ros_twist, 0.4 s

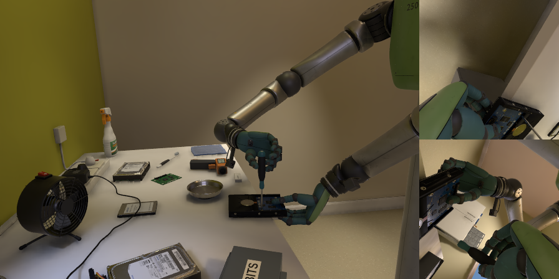R 577 -12 135, 38 91 -14, -92 38 -6, 13, tips 14 31 126, 21 59 125, 4 58 124, -12 66 122, -27 70 109. L 527 -25 4, 84 -54 -6, -4 -18 98, 10, tips 16 -30 126, 22 -57 124, 5 -54 121, -12 -53 120, -28 -62 109. Camera 878 607 373, -25 -94 -24, -96 27 -4

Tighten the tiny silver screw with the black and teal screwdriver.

right_twist: {linear: {x: -0.006, y: 0.002, z: -0.001}, angular: {x: 0.01, y: 0.00, z: -0.80}}
right_gripper: {position: 0.000}
right_thumb: {thumb_x: 0.000, thumb_y: 0.000, thumb_z: 0.000}
right_index: {index_x: 0.000, index_y: 0.000, index_z: 0.000}
right_middle: {middle_x: 0.000, middle_y: 0.000, middle_z: 0.000}
right_ring: {ring_x: 0.000, ring_y: 0.000, ring_z: 0.000}
right_little: {little_x: 0.000, little_y: 0.000, little_z: 0.000}
left_twist: {linear: {x: 0.000, y: 0.000, z: 0.000}, angular: {x: 0.00, y: 0.00, z: 0.00}}
left_gripper: {position: 0.000}
left_thumb: {thumb_x: 0.000, thumb_y: 0.000, thumb_z: 0.000}
left_index: {index_x: 0.000, index_y: 0.000, index_z: 0.000}
left_middle: {middle_x: 0.000, middle_y: 0.000, middle_z: 0.000}
left_ring: {ring_x: 0.000, ring_y: 0.000, ring_z: 0.000}
left_little: {little_x: 0.000, little_y: 0.000, little_z: 0.000}
